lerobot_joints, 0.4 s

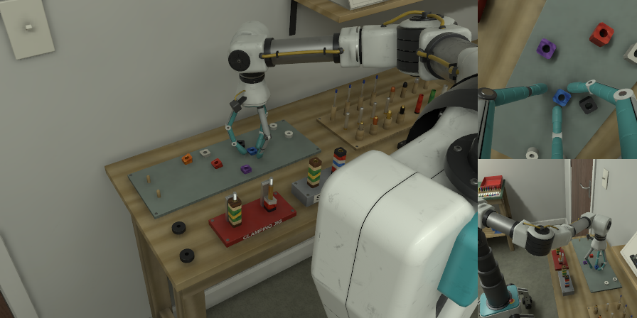R joints 71 45 -84 80 79 -82 44, 631 -330 13, -5 0 -100, 99 -15 -5, 35, tips 0 -24 199, 21 12 199, -21 12 200. Torso joints 418. Camera -102 308 748, 61 -49 -62, -63 -78 -1
{"j1.pos": 70.6, "j2.pos": 44.8, "j3.pos": -84.1, "j4.pos": 80.0, "j5.pos": 78.9, "j6.pos": -81.6, "j7.pos": 43.8, "grip.pos": 20, "thumb_x.pos": 0.0, "thumb_y.pos": -23.7, "thumb_z.pos": 199.1, "index_x.pos": 21.1, "index_y.pos": 11.8, "index_z.pos": 199.5, "middle_x.pos": -20.6, "middle_y.pos": 11.7, "middle_z.pos": 199.6, "t1.pos": 418.4}

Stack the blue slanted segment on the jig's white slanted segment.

{"j1.pos": 70.6, "j2.pos": 44.8, "j3.pos": -84.1, "j4.pos": 80.1, "j5.pos": 78.9, "j6.pos": -81.5, "j7.pos": 43.8, "grip.pos": 15, "thumb_x.pos": 0.0, "thumb_y.pos": -19.7, "thumb_z.pos": 199.1, "index_x.pos": 17.1, "index_y.pos": 9.8, "index_z.pos": 199.5, "middle_x.pos": -15.6, "middle_y.pos": 9.7, "middle_z.pos": 199.6, "t1.pos": 418.4}
